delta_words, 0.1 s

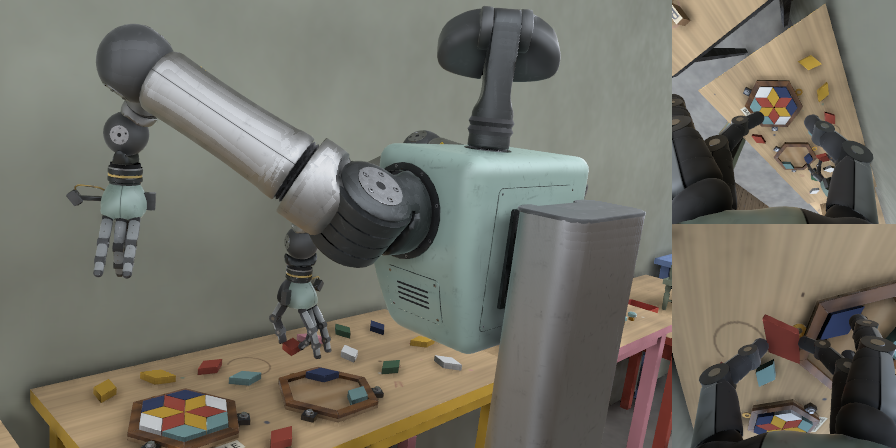R -44 570 1402, 0 100 0, 88 1 -48, 34, tips 0 -28 145, 23 79 145, 0 24 146, -23 78 145. L -356 344 1141, 0 100 0, -15 0 99, 47, tips 0 34 145, 23 -103 129, 0 -31 147, -23 -103 129. Base. Camera 646, 2 20 98, 100 -10 0

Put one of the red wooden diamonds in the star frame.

R right 12 near 15 ccw 9 close 15t500508498i500500500m500491498r500500500 L right 0 tipaway 0 close 1t500500500i500500500m500500500r500500500 B500500500
